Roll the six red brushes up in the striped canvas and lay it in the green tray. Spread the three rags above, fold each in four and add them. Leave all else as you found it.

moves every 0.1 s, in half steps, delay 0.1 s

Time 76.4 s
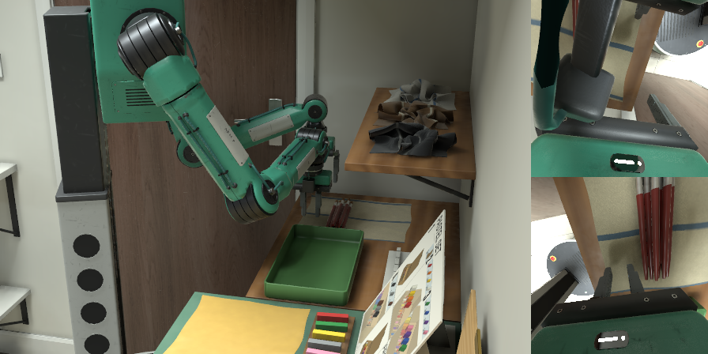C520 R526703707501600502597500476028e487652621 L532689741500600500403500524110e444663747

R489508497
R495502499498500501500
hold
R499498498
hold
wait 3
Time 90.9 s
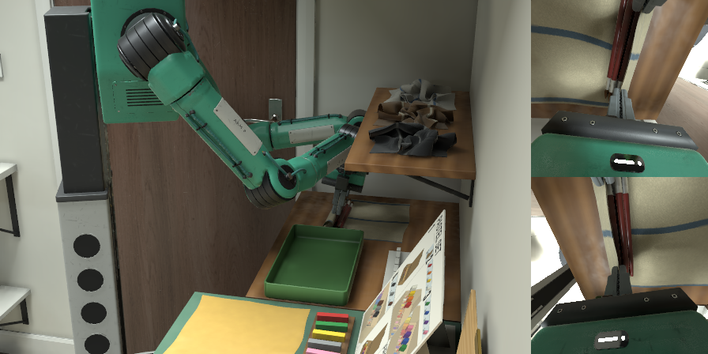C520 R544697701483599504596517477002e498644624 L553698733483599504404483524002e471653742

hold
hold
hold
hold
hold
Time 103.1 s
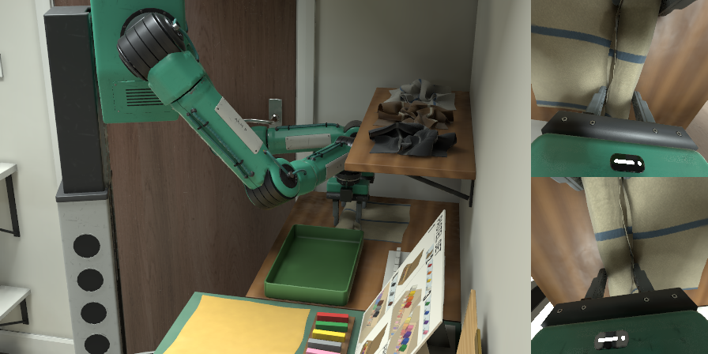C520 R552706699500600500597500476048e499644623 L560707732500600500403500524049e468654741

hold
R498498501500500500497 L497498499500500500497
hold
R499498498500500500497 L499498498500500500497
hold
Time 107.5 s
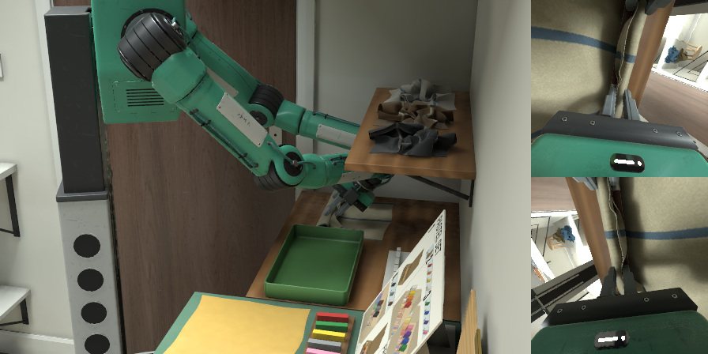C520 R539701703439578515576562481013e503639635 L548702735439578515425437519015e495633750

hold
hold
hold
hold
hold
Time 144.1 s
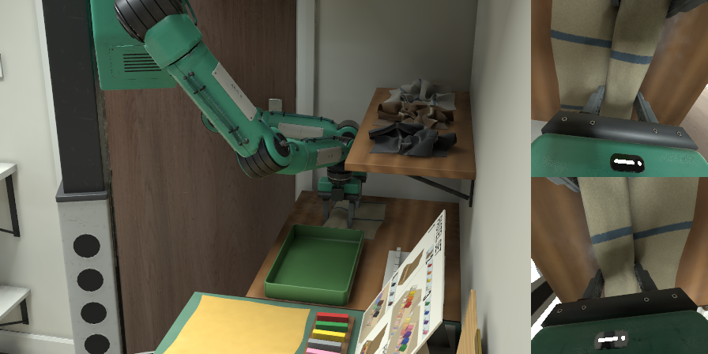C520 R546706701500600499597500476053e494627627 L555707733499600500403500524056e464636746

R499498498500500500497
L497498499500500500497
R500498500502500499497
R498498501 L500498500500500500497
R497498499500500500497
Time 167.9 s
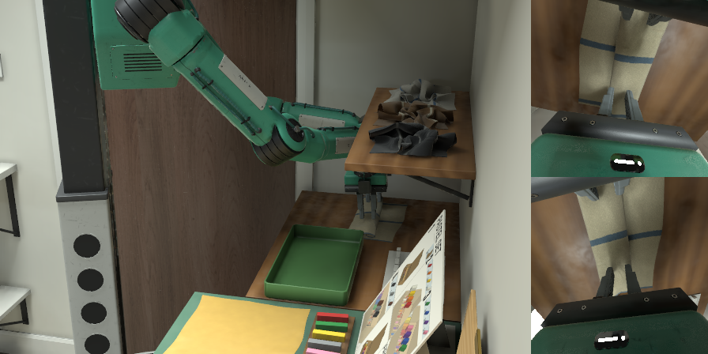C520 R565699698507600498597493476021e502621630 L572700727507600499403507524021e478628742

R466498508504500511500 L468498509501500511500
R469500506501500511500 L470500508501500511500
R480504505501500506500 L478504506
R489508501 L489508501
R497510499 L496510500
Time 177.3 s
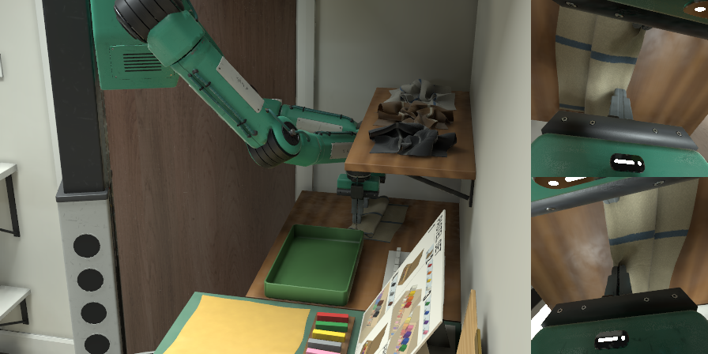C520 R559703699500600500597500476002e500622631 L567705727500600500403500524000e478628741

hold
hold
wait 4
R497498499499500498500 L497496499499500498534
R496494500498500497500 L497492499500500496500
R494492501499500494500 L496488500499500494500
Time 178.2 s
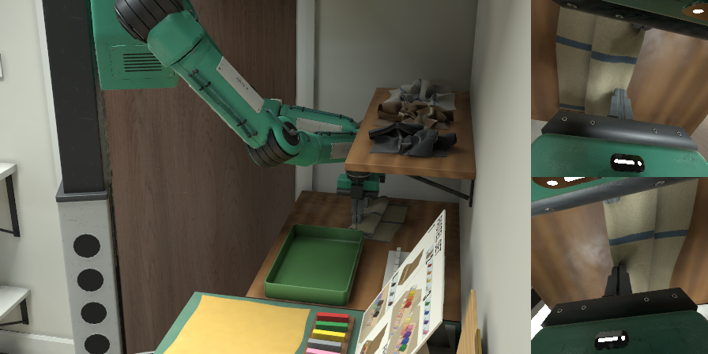C520 R559703699501600500597499476002e500622631 L567704727501600500403501524021e477629742

R493490500498500492500 L493484500498500492500
R493488500498500492500 L494484501498500492500
R492488502498500492500 L494482501497500490500
R492490502499500489500 L494484501499500489500e477514500
R491490500498500488500 L491486500499500489500
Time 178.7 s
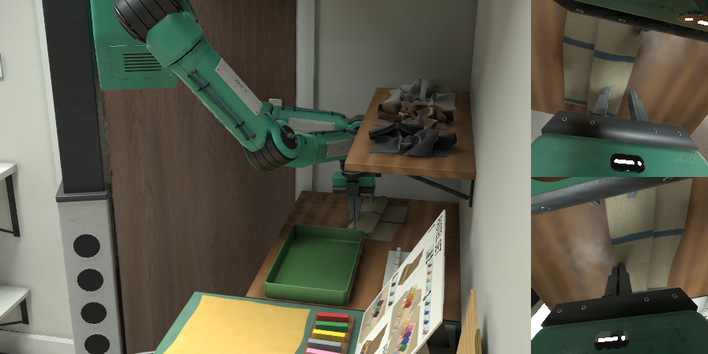C520 R557701700509600498597491476002e498624628 L566700727509600498403510524034e470633743

R490488499498500488500 L490486499496500489500
R489488501498500488500e500502491 L489486501498500488500
R488490502496500489500e500502493 L490488503498500488500
R488492502496500489500e497504495 L490490503498500488500
R489494501497500490500 L490490503497500490500
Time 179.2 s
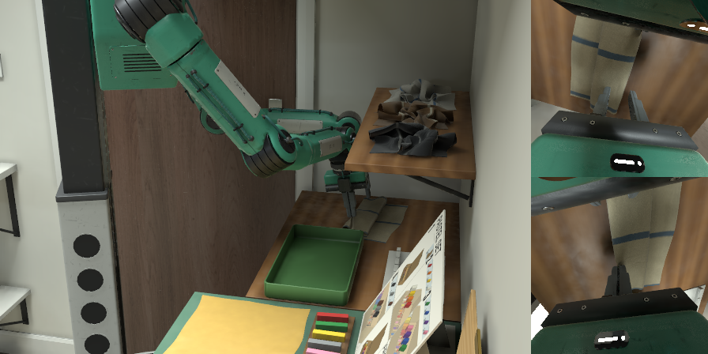C520 R555699700520598495595480477002e497626624 L564698728520598495405521524034e462638745

R493494500498500492500 L491492500498500492500
hold
R497498499
hold
hold
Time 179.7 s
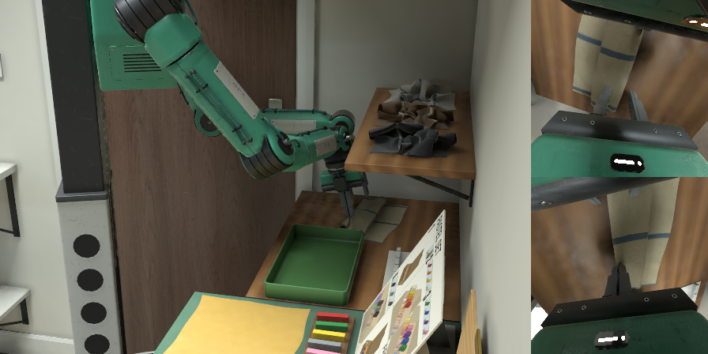C520 R554698700523597494594476477002e496626624 L563697728523597494406524524034e459639746

hold
hold
hold
hold
hold
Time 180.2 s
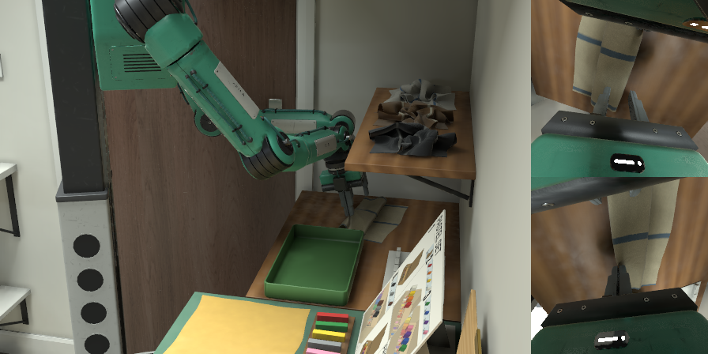C520 R554698700523597494594476477002e496626624 L563697728523597494406524524034e459639746

hold
R499498498500500500522
R499500498
R499504498
R500506500
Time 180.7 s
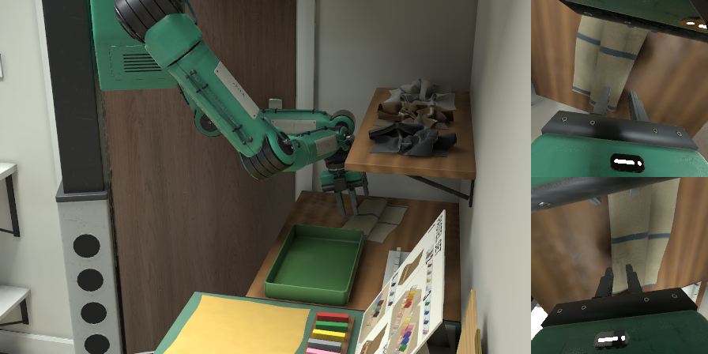C520 R554699700523597494594476477024e496626624 L563697728523597494406524524034e459639746

R500506500
hold
R499498498
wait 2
R502496499500502500500 L503500498500502500494
R508494498501506502500 L508502498501504502500
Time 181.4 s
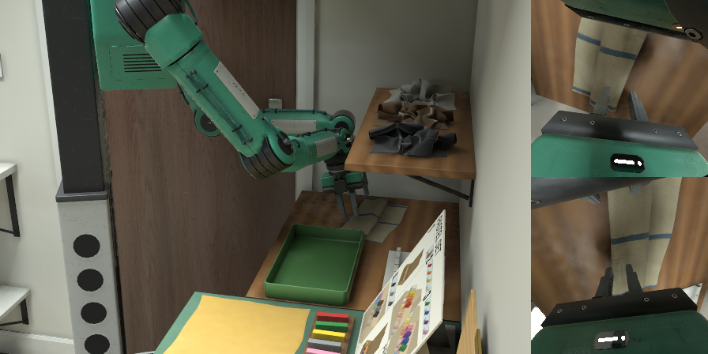C520 R554700700523597494594476477024e496626625 L563697728523597494406524524033e459639746

R511492496501508502500 L516502496501508502497
R515490494502510503500 L520504495500510504500
R515492494503510505500 L523504496501510506500
R516494496502510508500 L521504497502510508500
R514498497503508510500 L520504495504508507500
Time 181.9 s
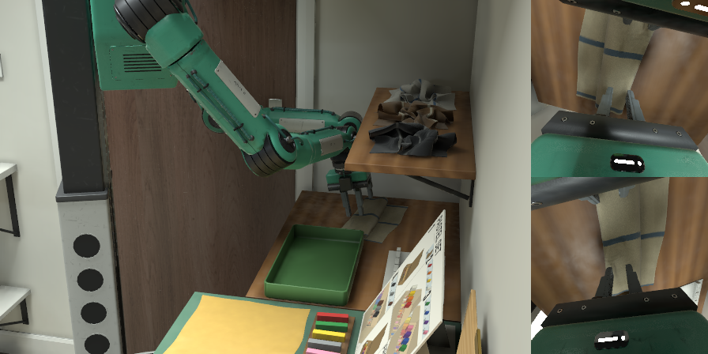C520 R558698699519598494593480469024e498625627 L569699727519598494407520531025e468634745

R516500496503506510500 L519502494505508509500
R513502495504506511500 L519502494505506513500
R511502496504506511500 L519502494505506513500
R510502497505506509500 L515502494503506510500
R506500499504504507500 L510500497503504505500
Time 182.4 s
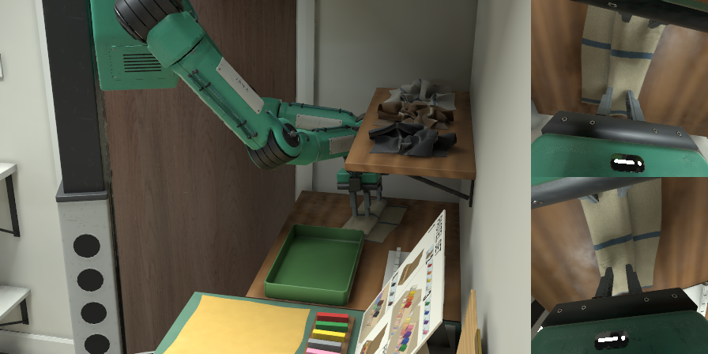C520 R563699698509600496592490463024e501622630 L574700726509600497408509538025e480627742

R502498499 L503496498502502503500
L499496498
hold
hold
hold
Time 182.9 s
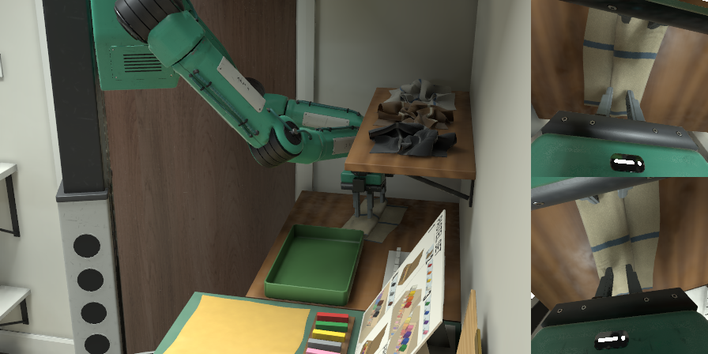C520 R563699698506600497592493462024e501622630 L575700725506600497408507539025e482625742

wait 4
R493500500501500502505 L494498501500500500504
R489500501 L488502502501500502500
R483502503502500503500 L481504504502500503500
R481504504503500505500 L480506505503500505500
R485506502 L486506503503500505500
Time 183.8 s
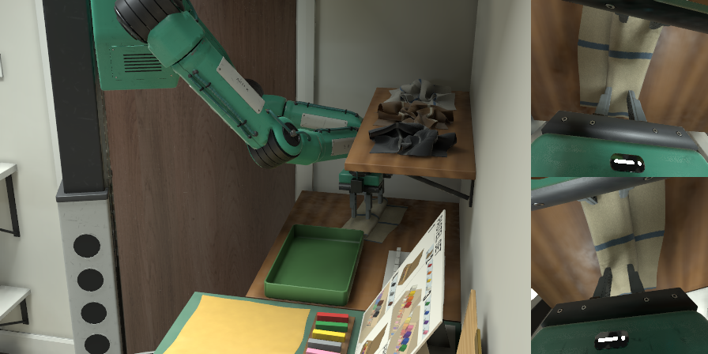C520 R561700699504600499592496461029e500623630 L572701726504600498408504539029e480627742

R491508500502500503500 L494508501
R496508500 L497506499501500502500
R497508499499500503500 L497508499
R498506501501500502500 L497508499501500502500
R497506499501500502500 L497508499502500503500
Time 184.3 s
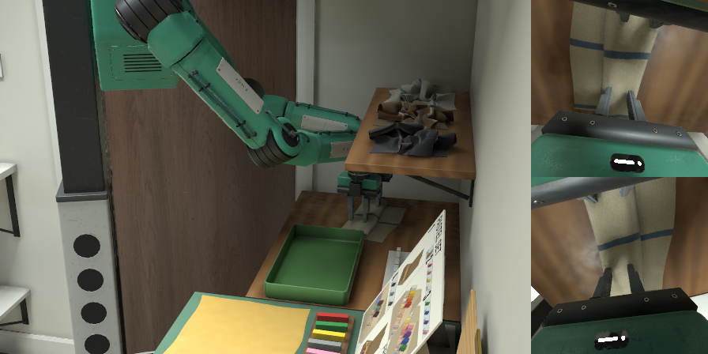C520 R560703699501600500592499461029e500623632 L572704726501600500408502539029e482625742

R498506497501500502500 L497504499
R499504498 L497502499
L497504499
hold
hold
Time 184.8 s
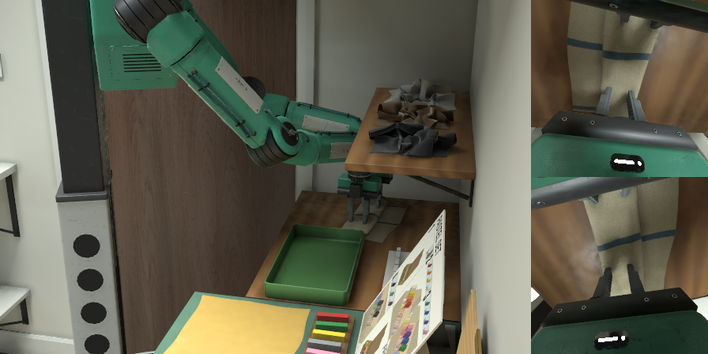C520 R560703699501600500592499462029e500622632 L572705726501600500408500539029e483624741

hold
R499502498501500502492 L497502499500500500492
hold
R499502498500500500492 L496502500501500502492
R497502499500500500492 L496502500
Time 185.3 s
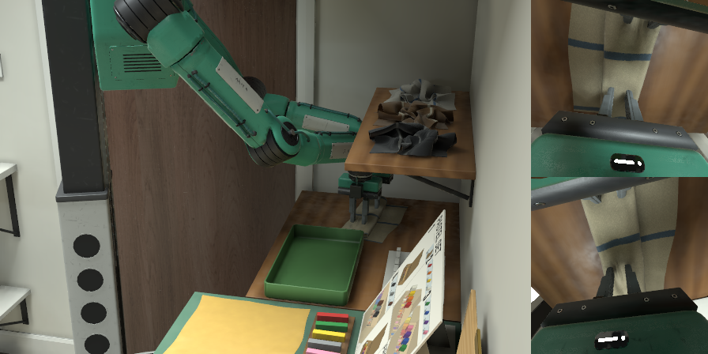C520 R560703699500600500592500462020e500622632 L572705726500600500408500539013e483624741

L496502500500500500495
R496502498498500501494
L497502499500500500497
R499502498500500500497 L497502499
hold
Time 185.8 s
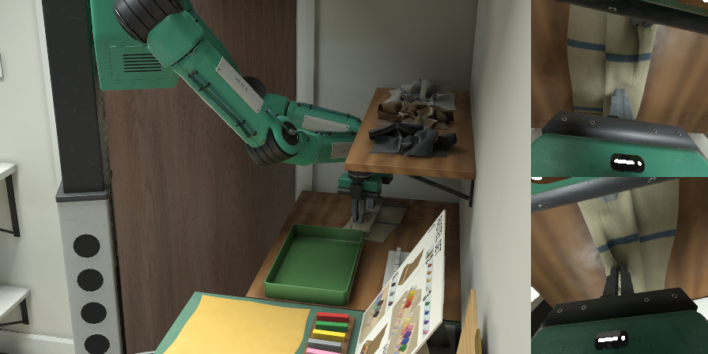C520 R560703699500600500592500462002e500622633 L572705726500600500408500539000e483624741

hold
hold
R499502498500502500497
hold
hold
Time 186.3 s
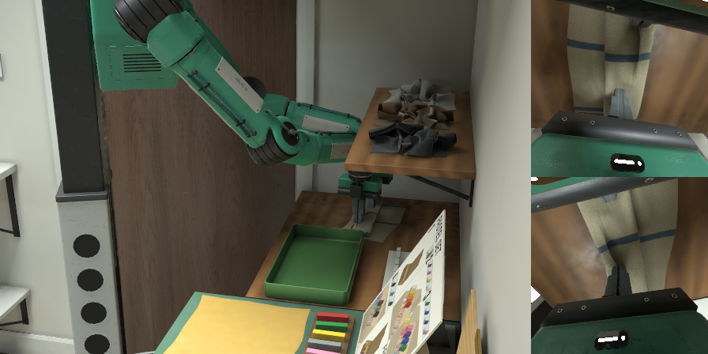C520 R560703699500600501592501461002e500622633 L572705726500600500408500539000e483624741

hold
hold
hold
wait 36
R498500497498500497500 L498498501499500498540
R498496497497500495500 L498494501498500497500
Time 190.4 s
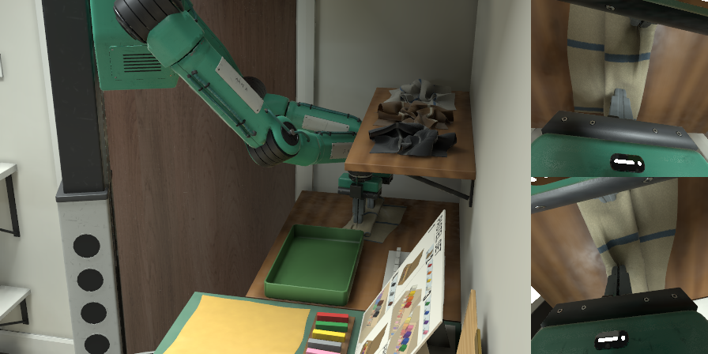C520 R560703699500600501592500461002e500623632 L572705726500600500408500539000e483625741

R499492498497500495500 L496488500497500495500
R499488498496500493500 L495484499496500493500
R499486498495500491500 L496482500498500492500
R499486498497500490500 L496482500498500492500
R500486500497498490500 L494484501497498490500
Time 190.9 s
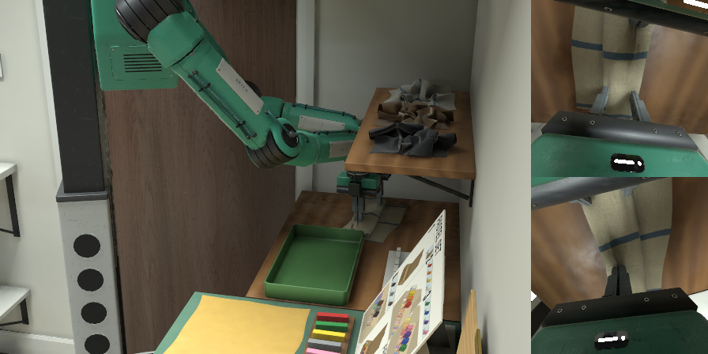C520 R560701699506600497592493461002e499623630 L572702726506600498408506539040e478629743

R500486500496498489500 L496484500496498489500
R500484500495498487500 L496484500495498487500
R500482500494496485500 L496482500494496485500
R502480499494494485500 L496484500494494485500
R502482499494496485500 L496486500494494485500
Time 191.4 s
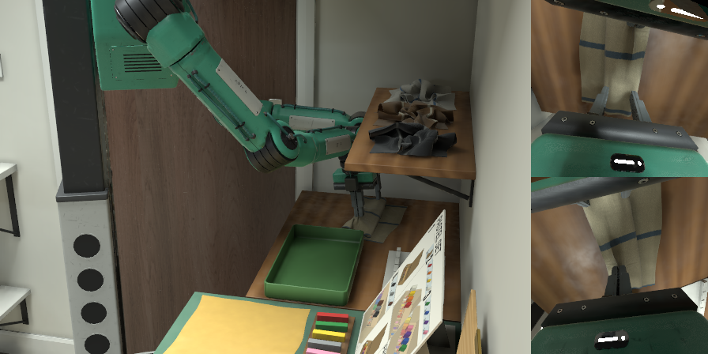C520 R561698699518598493591481464002e499624628 L571698726518598494409519536040e469634746

R502486499495496487500 L496488500495496487500
R500488500497496490500 L497492499495498491500
L499494498
R498496501499500498500 L497496499499500498500
L497498499
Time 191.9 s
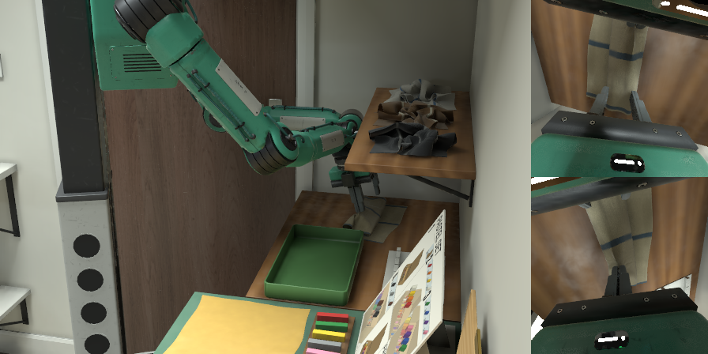C520 R561695699526596491591473468002e498624627 L571696726525596490409527533040e465636747

hold
hold
hold
hold
hold
hold
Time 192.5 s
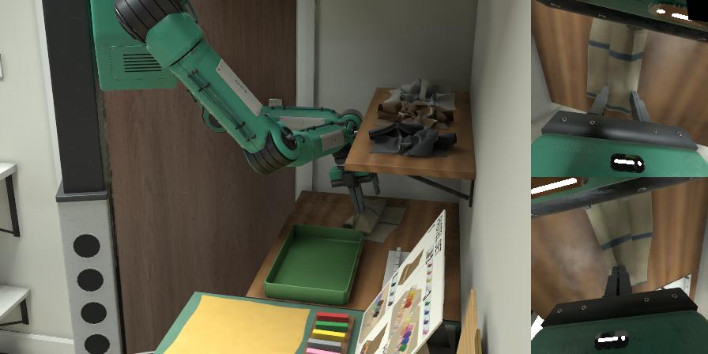C520 R561695700526596491590472467002e499624627 L570696726526596490410527533040e465636747

hold
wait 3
L497502499502500503492
L495508499504500507500
L493514495504500511496
L491516496506500515500
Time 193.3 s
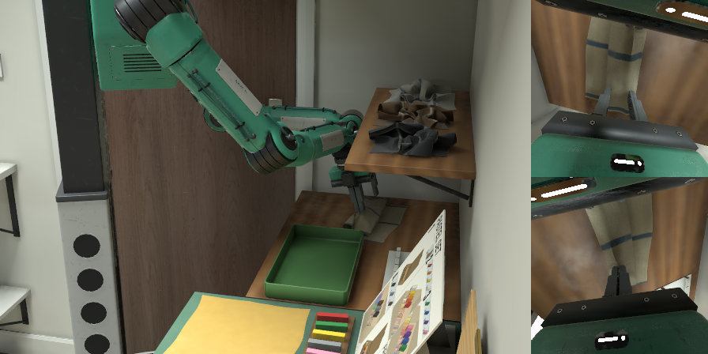C520 R561695700526596491590472467002e499624627 L570697726522597492409524533028e467635746

L492514498505500513500
L494512497504500511500
L495512499503500510500
L497510499504500507500
L497512499504500507500
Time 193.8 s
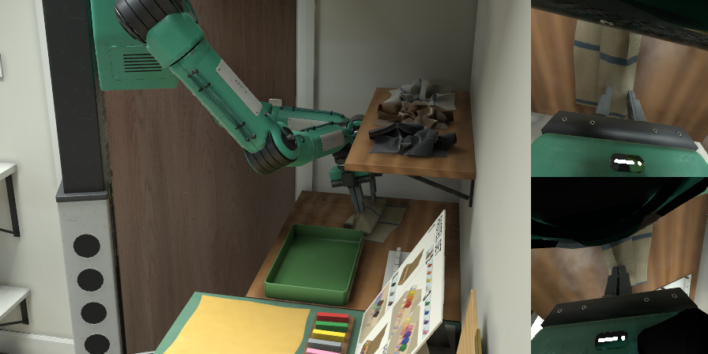C520 R561695700526596491590472467002e499624627 L569702726511599496407512534028e472632744

L497510499501500506500
L497508499500500504500
L496506498502500503500
hold
hold
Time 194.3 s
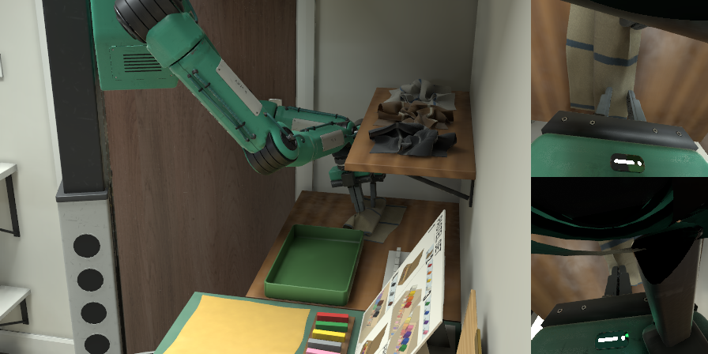C520 R561695700526596491590472467002e498624627 L568704726507600498406507534028e475630743

hold
hold
L498500501500500500492
hold
L497498499500500500492
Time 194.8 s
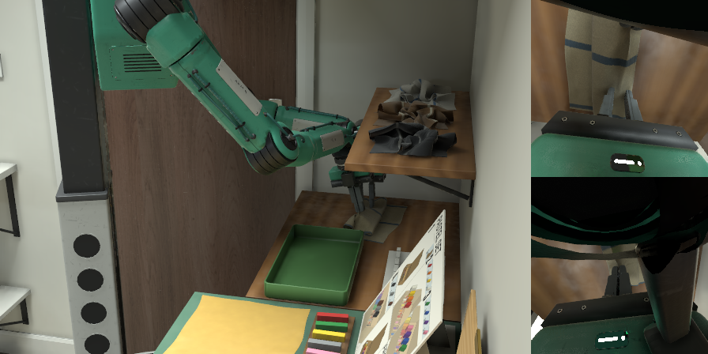C520 R561695700526596491590472467002e499624627 L568704726506600498406507534020e475630743

hold
L499498498500500500495
hold
L498496501500500500497
L498498501
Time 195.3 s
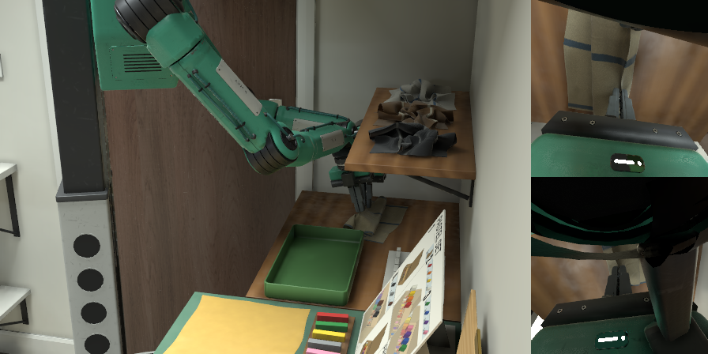C520 R561695700526596491590472467002e498624627 L568704726506600498406507534002e475630743

hold
hold
hold
hold
R496498500 L493494500498498497500
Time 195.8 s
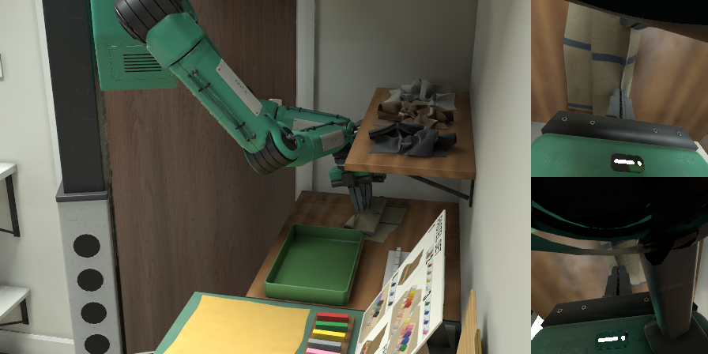C520 R561695700526596491590472467002e498624627 L569704726506600498406507534002e475630743

R491500500501498502500 L488492502499498494500
R488502502502496503500 L481492506498498492500
R486502503503496505500 L476490507497496490500e464520505
R484502504501496506500 L477488508497496490500e461520504
R482502505501496506500 L477488508497496490500
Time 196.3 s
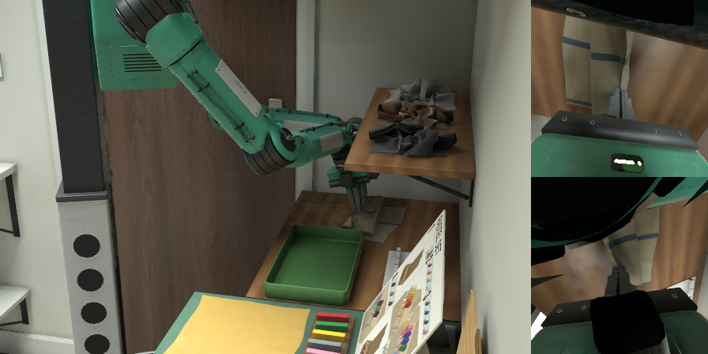C520 R559696700523597493592476470002e498625626 L564702727514599496406514531002e466635745

R482502505500496504500 L477488508497496490500
R482500505502496503500 L474490508497496490500
R476500507 L470492508499496494500
R472500507501498502500 L468496509
R469500511500498500500 L468498509500498500500
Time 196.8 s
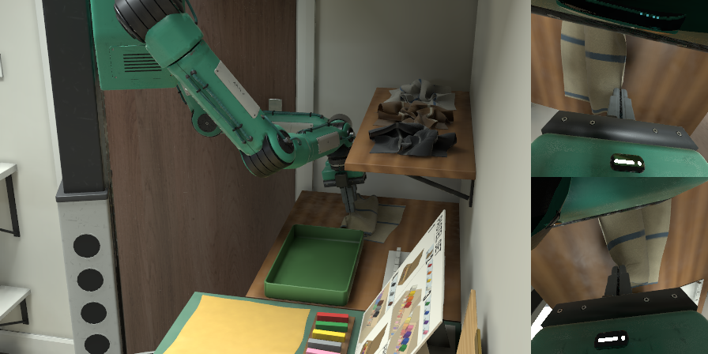C520 R553696702520598494594479472002e496626626 L558700729520598495406521528002e455640748

R471500510500498500500 L467500510
R471500510500498500500 L467498510500498500500
R468498509500496500500e497502499 L468498512500496500500
R468498509 L467498510
R470498508500498500500 L468498509500498500500
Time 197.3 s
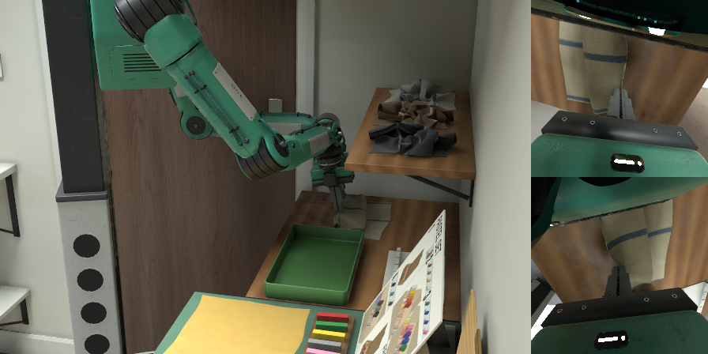C520 R546697705520598495594479474002e494628625 L549700732520598495406521526002e447642750

R468500509500498500500 L468498509500498500500
R468500509 L468498509
R471498510500498500500 L467500510500498500500
R473498509500498500500 L468496509
R480490505499498498500 L480490505499498498500
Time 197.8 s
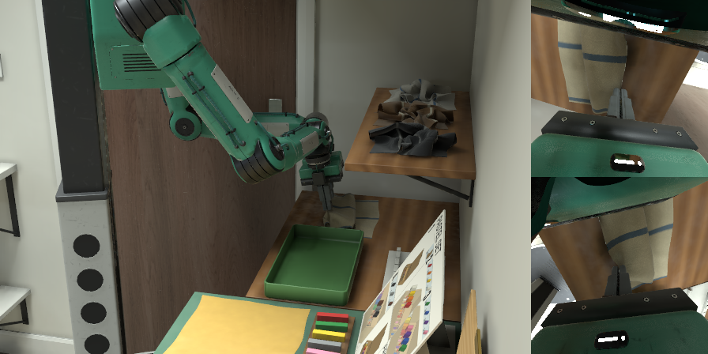C520 R538697708520598495595479476002e491630626 L541700735520598495405521524002e439644753

R489484501500498496500 L492484502498498497500
R499482498 L502482499
R505482497498500497500 L505482497500500496500e503500494
R510480497498500497500 L509482495500500496500e504500491
R508480498500500496500 L507482496500500496500
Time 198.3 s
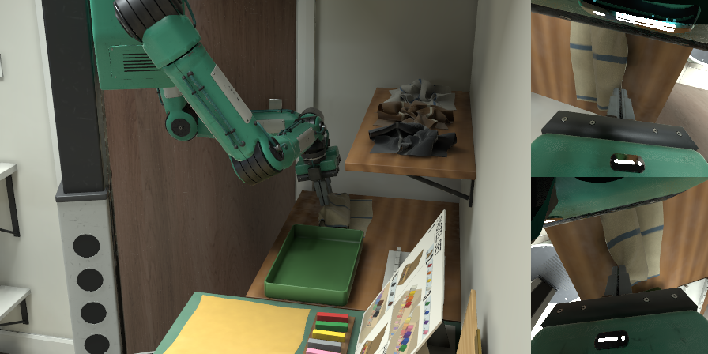C520 R538693708523597494594476477002e491629625 L542696735523597494406524523002e437644752

R507480496500500496500 L510482497500500496500
R504482495499500494500 L510482497500500496500
R505484497 L507484496498500497500
R503490498499500498500 L503488498498500497500
R502492499
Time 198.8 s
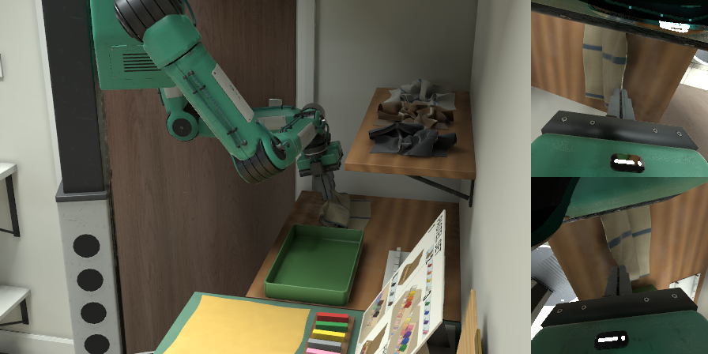C520 R540689707526596493593473477002e493629624 L544692734527596493407527523002e438644752

L499498498
hold
hold
hold
hold
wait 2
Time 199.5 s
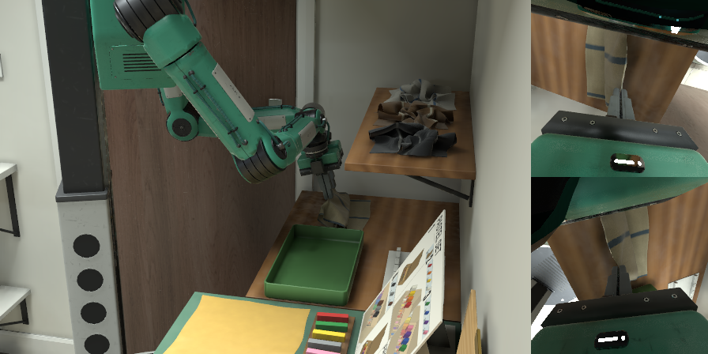C520 R540688707526596493593473477002e493629624 L544692734527596493407528523002e438644752

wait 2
R499496498 L499494498
R501494497499500498500 L501492497
R503490498 L503488498
R503486498501500497500 L505488497499500498500
R503484498501500497500 L505486497
R504486495 L505486497501500497500
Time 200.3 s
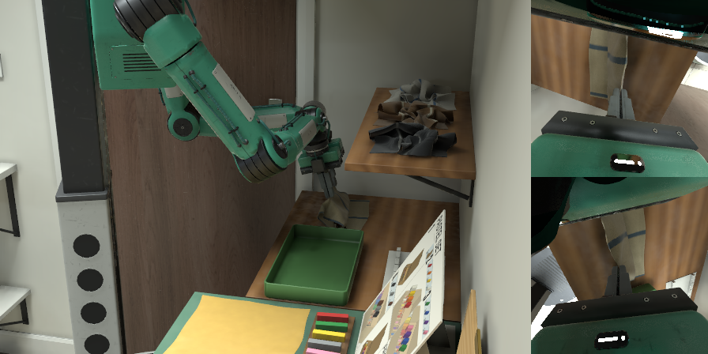C520 R541686707528596493593472477002e493628624 L545691734527596493407528523002e439644752

R505486497499500498500 L505484497501500497500
R503488498 L505486497
R503486498499500498500 L505486497498500497500
R503486498501500497500 L505486497
R503488498501500497500 L503488498
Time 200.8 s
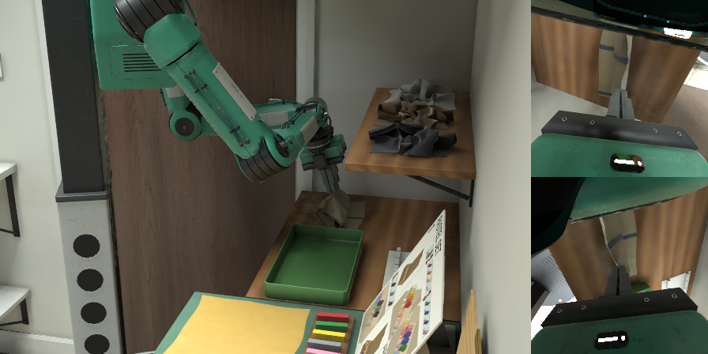C520 R543683707529595493593470477002e495627623 L547687734529595492407530523002e440644752

R501492497499500498500 L502490499
hold
hold
hold
hold
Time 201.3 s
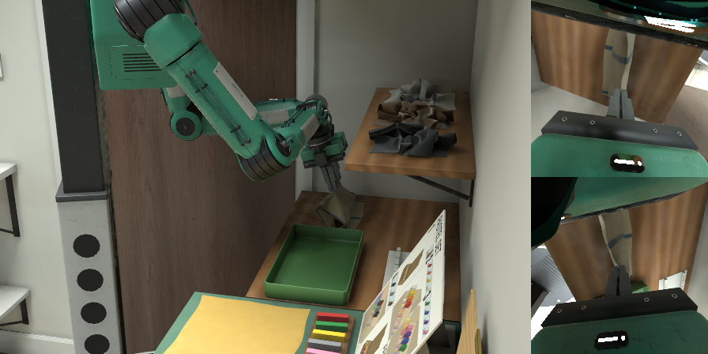C520 R543682707530595492592469477002e495627623 L548686734530595492408531523002e440644752

hold
L499498498
hold
hold
hold
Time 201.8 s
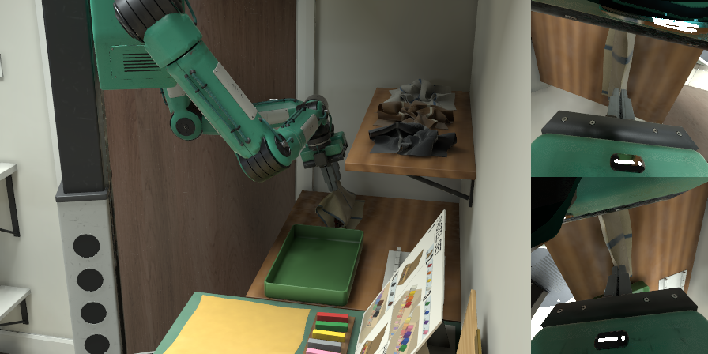C520 R543682707530595492592469477002e495627623 L548686733529595492408530523002e441644752

hold
hold
hold
hold
hold
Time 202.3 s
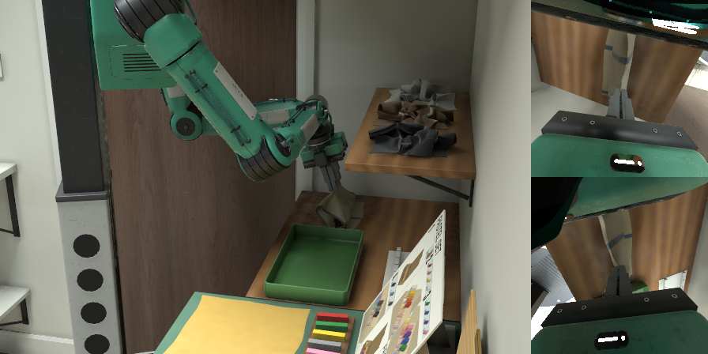C520 R543682707530595492592469477002e495627623 L548686733530595492408530523002e441644752

hold
hold
L497500499
R496504500501500502500 L496504500501500502500
R491510500501500506500 L493508500503500505500
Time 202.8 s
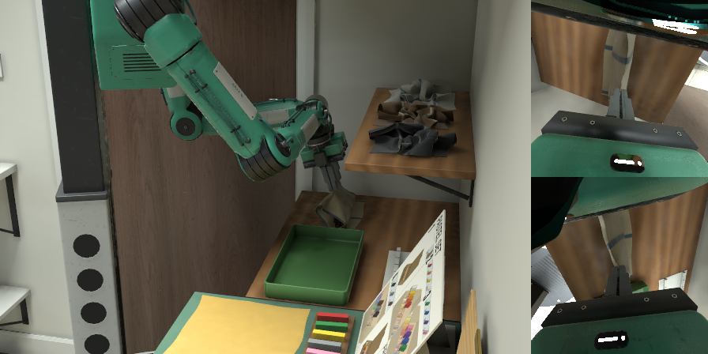C520 R543682707530595492592469477002e495627623 L548686733529595492407530523002e440644752

R485518502503500510500 L491512500503500510500
R481524504505500513500 L488518500502500512500
R481528504503500514500 L488520502503500514500
R481528504503500514500 L488520502503500514500
R481528504504500516500 L488522502504500516500
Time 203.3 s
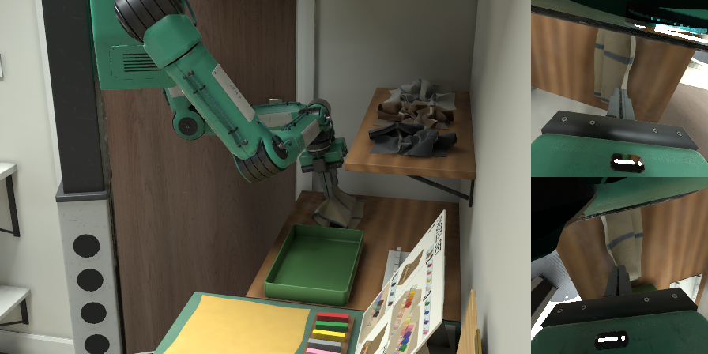C520 R539689708520598495595480476002e493629625 L545691734520598495405520523002e444643752

R482530501505500518500 L487524501505500518500e524496489
R485528502505500518500 L487524501505500518500
R483528503505500518500 L487522501505500518500
R488522502504500516500 L489518501504500516500
R489516501503500510500 L494512501502500512500
